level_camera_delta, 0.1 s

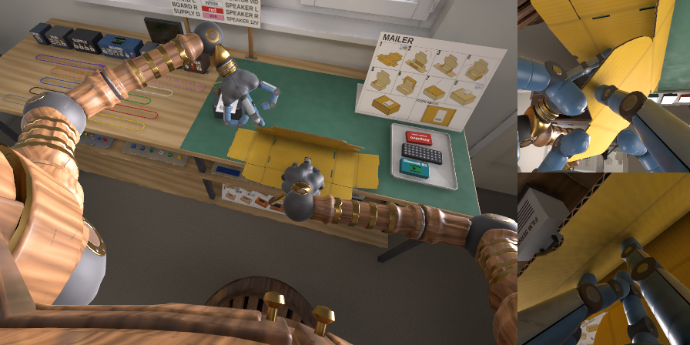R 162 762 467, 21 63 74, 17 -77 61, 0, tips 0 27 161, 34 8 190, -1 35 190, -34 7 189. L 6 616 565, 50 79 -35, -12 46 88, 14, tips 0 -1 178, 34 0 132, 0 -34 132, -34 0 132. Base. Camera 1544, 0 86 52, 100 0 0

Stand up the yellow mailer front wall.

R501509501513499496500t500501499i503494500m500497500r493489502 L490527467501501503499t500499499i500500500m500500501r500500500 B500500500
